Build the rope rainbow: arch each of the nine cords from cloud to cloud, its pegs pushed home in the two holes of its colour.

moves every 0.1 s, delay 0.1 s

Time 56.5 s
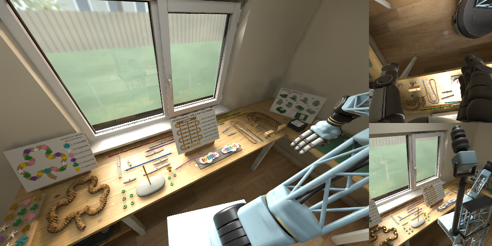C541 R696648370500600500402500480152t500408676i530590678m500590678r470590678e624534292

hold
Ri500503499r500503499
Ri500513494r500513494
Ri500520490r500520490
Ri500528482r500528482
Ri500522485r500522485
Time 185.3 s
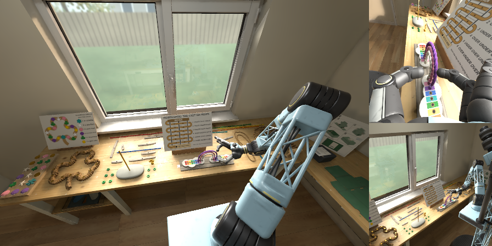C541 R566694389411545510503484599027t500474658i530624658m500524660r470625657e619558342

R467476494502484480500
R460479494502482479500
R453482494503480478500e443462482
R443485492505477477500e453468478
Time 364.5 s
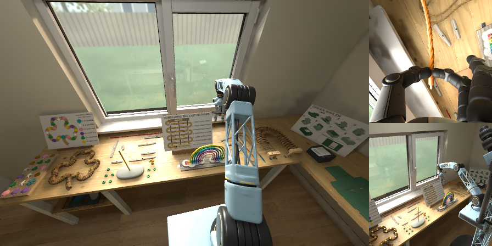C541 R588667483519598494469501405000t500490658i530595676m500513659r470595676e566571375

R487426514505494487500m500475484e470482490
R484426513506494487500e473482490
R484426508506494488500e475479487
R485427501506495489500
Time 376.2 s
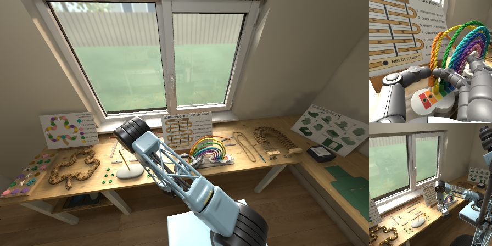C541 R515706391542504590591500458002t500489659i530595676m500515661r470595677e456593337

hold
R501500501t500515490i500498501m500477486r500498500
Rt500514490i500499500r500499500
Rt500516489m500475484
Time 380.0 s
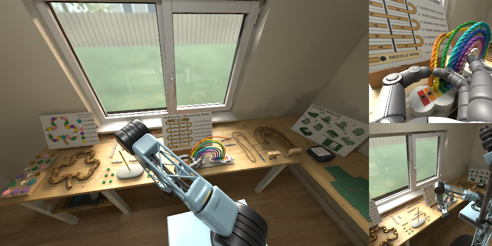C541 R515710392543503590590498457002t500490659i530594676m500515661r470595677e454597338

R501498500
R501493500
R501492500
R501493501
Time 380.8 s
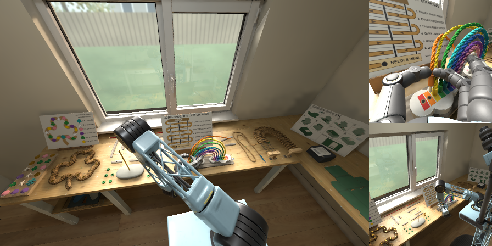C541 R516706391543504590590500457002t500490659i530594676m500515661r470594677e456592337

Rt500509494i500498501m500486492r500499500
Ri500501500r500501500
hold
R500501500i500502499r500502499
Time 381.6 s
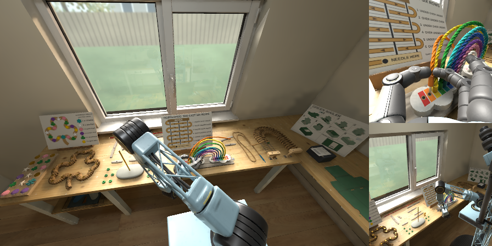C541 R515708390543503590590498457002t500490659i530594676m500515661r470594676e455594337

R501507502t500513491m500479487
R501508503t500514490m500477485
R501508503t500516489m500475484
R502507502t500517488m500473482
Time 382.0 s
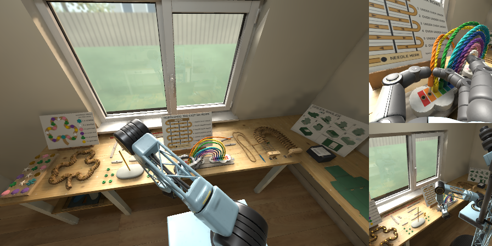C541 R515709391543502590590497457002t500490659i530594676m500515661r470595676e454596338

R501507502
R501508502
R501509501
R500510501
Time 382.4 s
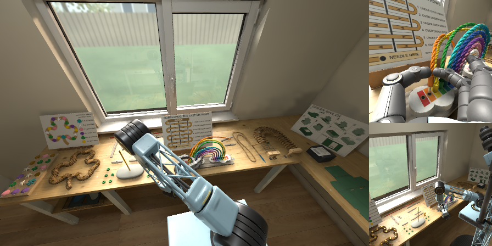C541 R515710392543503590590496457002t500490659i530594676m500515661r470595676e454597338

R500510501
hold
hold
hold
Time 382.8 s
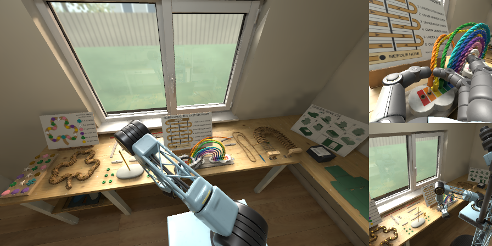C541 R515710392543502590590496457002t500490659i530594676m500515661r470595676e454598338

hold
hold
hold
hold
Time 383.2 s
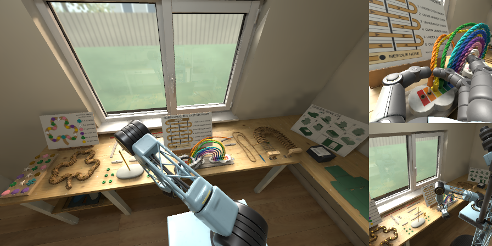C541 R515710392543503590590496457002t500490659i530594676m500515661r470595676e454598338

hold
hold
hold
R500505501
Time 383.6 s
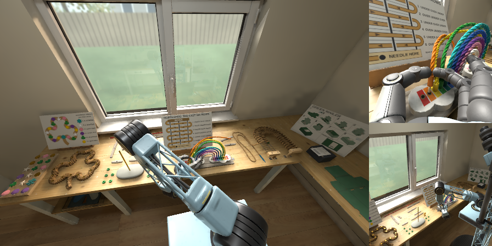C541 R515710392543503590590496457002t500490659i530594676m500515661r470595676e454598338

R500502500
R501497500
R501493500e504494501
R502493500
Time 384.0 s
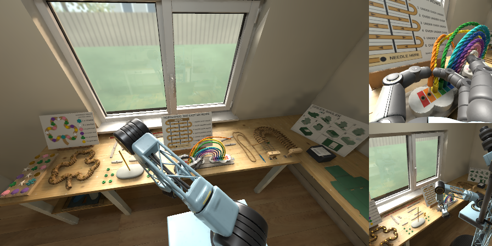C541 R515708391543503590590496457001t500490659i530594676m500515661r470595676e455595337

R502493501
hold
Rt500515489m500474483r500499500
Rt500512491i500498501m500479487r500497501
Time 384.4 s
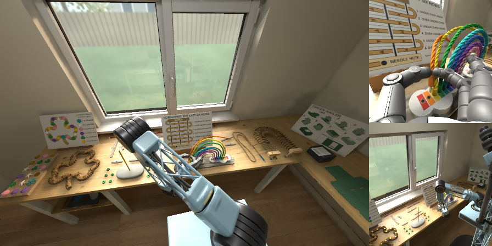C541 R516706391543503590590498457001t500490659i530594676m500515661r470595676e456592337

Rt500509494i500497501m500484491
Rt500508495i500499501m500485492r500499500
Rr500501500
Ri500502499
hold
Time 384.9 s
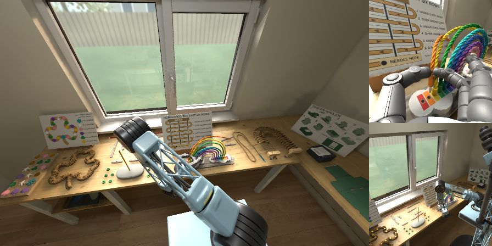C541 R516706391543503590590498457002t500490659i530593677m500515662r470594677e456593337

R500500500500501499500
R499500499501502498500
R498500498501503497500r500501499
R497501497502504495500
R496501496502506494500
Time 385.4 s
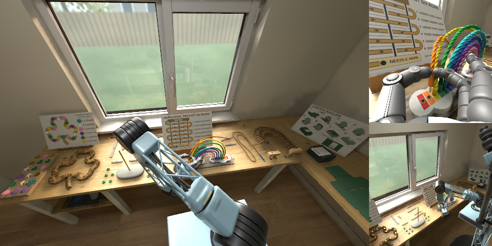C541 R515706390545501589589496455002t500490659i530594676m500515662r470594677e455593337

R495501495503507493500t500509494m500484491
R495500496503507492500t500508494m500485491
R496501497503507492500t500510493m500483489
R497500499503507493500t500512492m500480488
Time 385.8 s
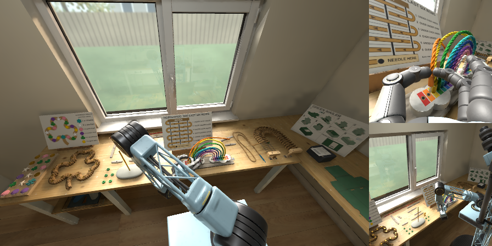C541 R514706389553493584584489446002t500490659i530594676m500515662r470595676e452598335

R499500499502506495500t500513491m500478486
R499500499502504496500r500499501
R499500499501502497500t500511493i500499501m500481489
R500500500t500508494m500485491r500498501
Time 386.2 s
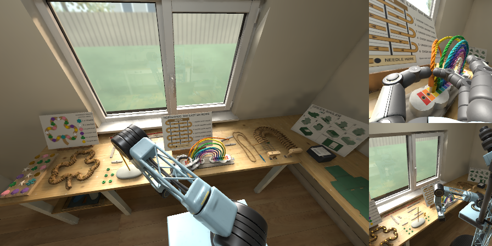C541 R513706388559486579577484439002t500490659i530594676m500515662r470595676e451602335

Rr500499500
hold
Ri500501499r500501500
R500501500
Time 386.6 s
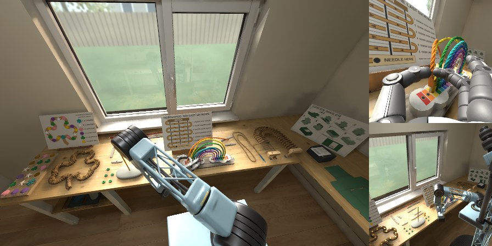C541 R513706388560485579577483438002t500490659i530593677m500515662r470593677e451602335

R498502501r500501500
R496504501501501499500
R499505502
R503506503
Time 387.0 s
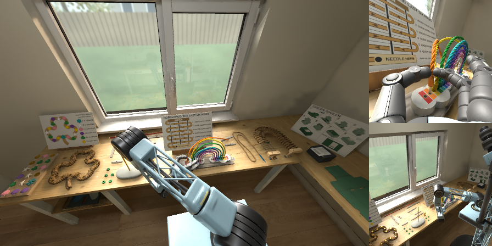C541 R512707388560484578576483438002t500490659i530594676m500515662r470594677e450604335

R505505504
R504504503
R504504503
R503504502
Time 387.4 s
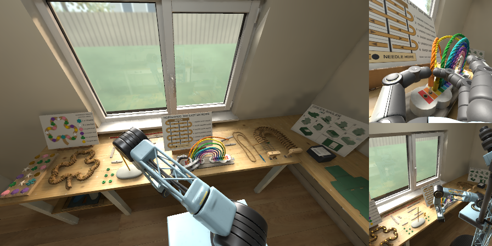C541 R513709390560484578576483438002t500490659i530594676m500515662r470594677e451606336

R503503502
R502503501t500510494m500483490
R501504501t500512493m500480488
R500506500t500513491m500478486
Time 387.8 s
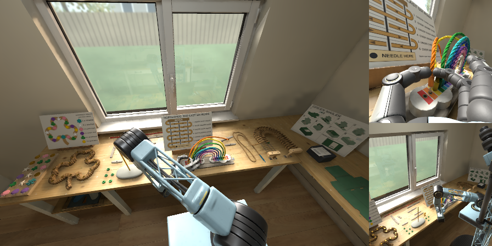C541 R514710390560484578576483437002t500490659i530594676m500515662r470594677e451607337

Rt500515490m500476484
Rt500516489m500473482
R500503500500499501500t500517488m500472481
hold
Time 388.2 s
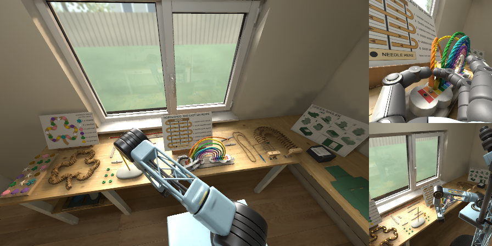C541 R514710390560484578576482438001t500490658i530594676m500515662r470594677e450608337

hold
R501503500500500502500
R500503499500501503500
R499502498499502504500e506493506
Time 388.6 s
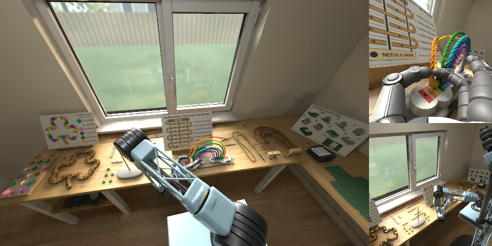C541 R514710390560485578576483438001t500491658i530594676m500515662r470594677e451608337

R499502497499502506500
R499502496499502508500
R498501495499503508500
R497501494498504508500
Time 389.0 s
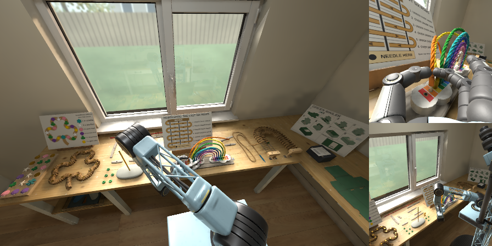C541 R514710389564491576576488436001t500491659i530594676m500515662r470594677e453603339

R497501494498504509500
R497502494498503509500
R497502494498503508500
R497502494499504508500
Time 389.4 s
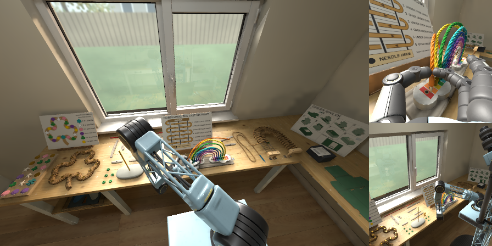C541 R513710387568501573573495432001t500490659i530594676m500515662r470594677e457595340

R497502495499504507500
R498501496499502505500
R499500498499501504500t500516489m500474482
Rt500512492i500497501m500479487r500497501
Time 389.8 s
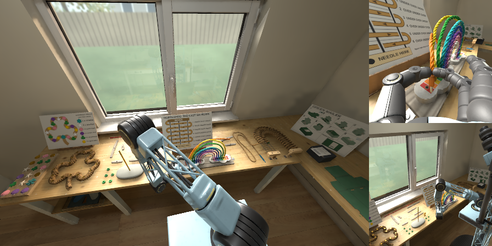C541 R512710385570508571571499430001t500491659i530594676m500515662r470594677e459590340

R500500500500501501500t500509494i500496502m500484491r500496501
Ri500498501m500485491r500498501
Ri500501500r500501500
Rt500509494r500502499
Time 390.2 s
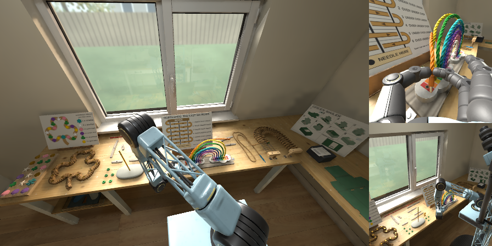C541 R512710385571509570570500429002t500490659i530592677m500515662r470592678e460588340

Ri500502499r500502499
hold
R501499500501500498500
R501498501501499497500
R500496502502498494500i500501500
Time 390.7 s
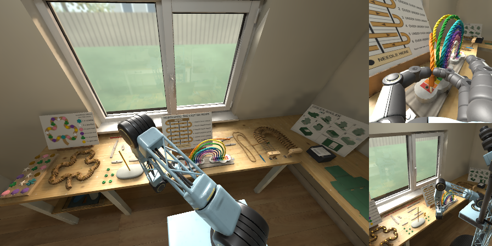C541 R512710385571508570570500429002t500490659i530594676m500515662r470594677e460589340

R501494503502498492500
R501495503503498490500m500483490
R502496503504498490500t500511492m500481488
R502498503503497490500t500513491m500478486
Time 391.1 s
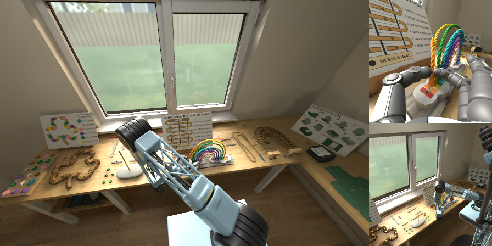C541 R513708387569497572572493431002t500490659i530595676m500515662r470594677e456594339

R501499503503497490500i500499500m500479487
R500499502503498492500t500509494i500497501m500484491r500498501
R500500501502499495500i500499500m500485491r500499500
Rr500500499
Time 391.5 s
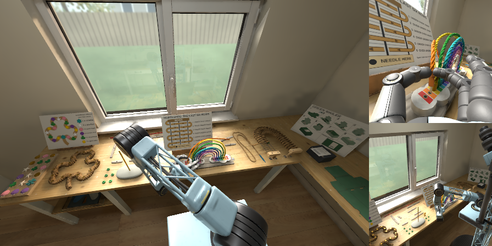C541 R513707388566486574573487433002t500490659i530593677m500515662r470593677e453602337

R501500500r500501499
Ri500501500
hold
R500500500i500501500r500501500
R499501500500500499500
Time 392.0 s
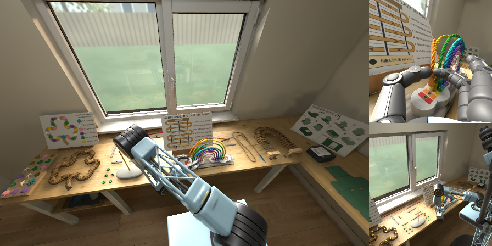C541 R513707388565485574573487433002t500490659i530594677m500515662r470594676e452603337

R497501500
R499503501
R503504503
R505505504
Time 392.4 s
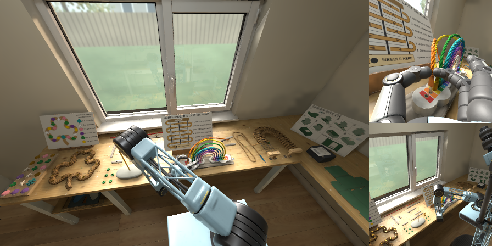C541 R513708388565484574573486433002t500490659i530595676m500516662r470594676e452604337

R505504504
R504504503
R504504502
R503504501t500510493m500482489
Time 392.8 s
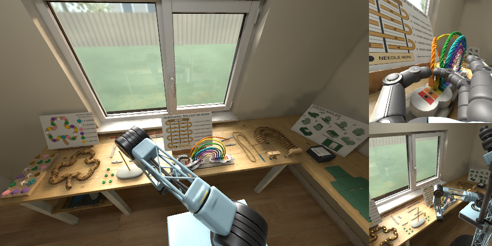C541 R514710390565484574573486433002t500490659i530595676m500516662r470594676e452606338

R502503501t500512492m500479487e503503505
R502505501t500513491m500477485e502505504
R501506500t500515490m500475484
Rt500516488m500473481
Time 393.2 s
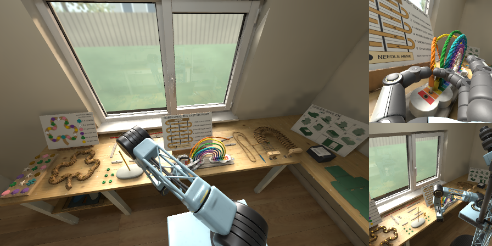C541 R514710390565484574573486433001t500490659i530595676m500515662r470594676e452607339

R501505500t500517488m500472480
hold
hold
hold
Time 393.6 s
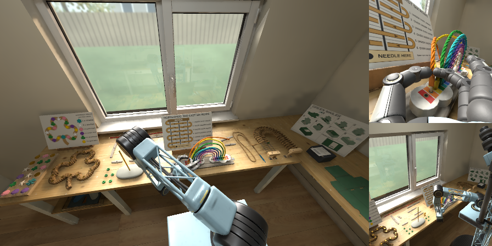C541 R514710390565484574573485433001t500491659i530595676m500516662r470594676e452607340

hold
hold
hold
hold
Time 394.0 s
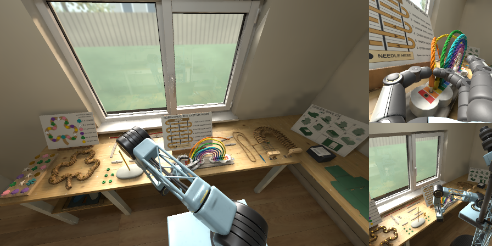C541 R514710390565484574573485433001t500491659i530595676m500516662r470594676e452607339

hold
hold
hold
hold
R501505499
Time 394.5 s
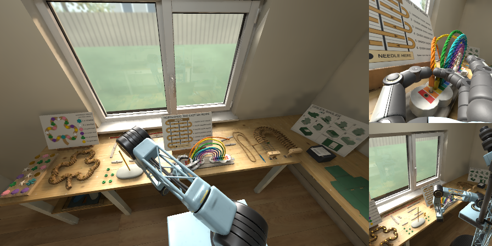C541 R514710390565484574573485433001t500491659i530595676m500516662r470594676e452607339

R501506499
R500507499
hold
hold
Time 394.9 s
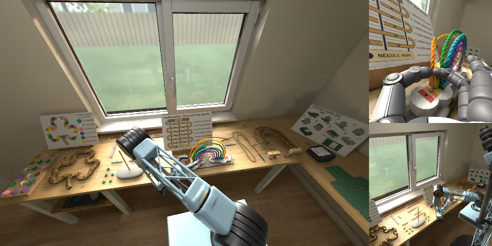C541 R514711390565484574573485433001t500491659i530595676m500516662r470594676e452608339

R500506498
R499506497
R499506496
R499506496
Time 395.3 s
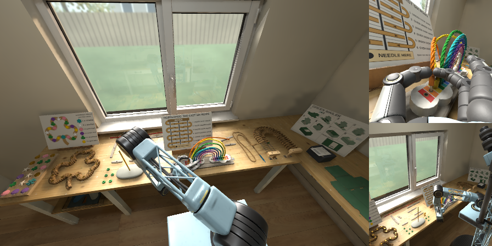C541 R514711390565484574573485433001t500491659i530595676m500515662r470594676e452608339

Rm500472481
hold
hold
R500506498500500501500m500472481
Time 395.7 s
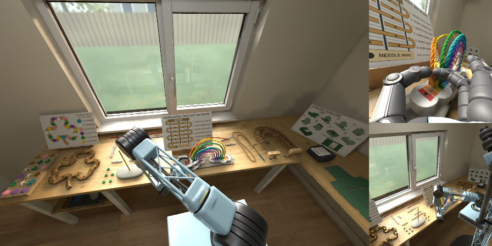C541 R514711389565484574573485433001t500490660i530595676m500515662r470594676e452608339

R500506498499500502500t500518486
R501506499
R501506500498501503500
R501506500498501503500
